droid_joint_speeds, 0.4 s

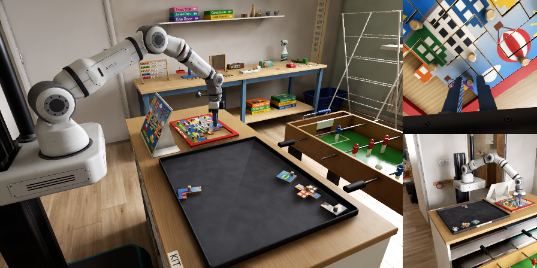R joints -20 63 66 0 51 -127, 705 233 40, 0 -1 -100, 55 84 0, 19. Torso joints 552. Base. Camera 235 -860 536, 30 85 -42, 93 -36 -5

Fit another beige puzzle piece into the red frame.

[0.06, -0.24, 0.30, 0.00, -0.06, 0.02, 0.74, 0.000, 0.000, 0.000, 0.000]
